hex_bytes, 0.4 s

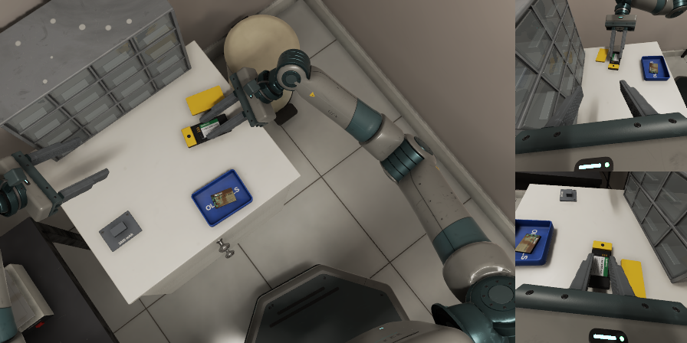R -115 1243 376, -74 60 -31, -39 0 92, 33. L -351 1091 259, 56 64 53, 68 0 -73, 80. Base. Camera 1269, 0 98 21, 100 0 0

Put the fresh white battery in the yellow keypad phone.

8488087C9807804804A4D7FE7FC8038008008005F8800800800
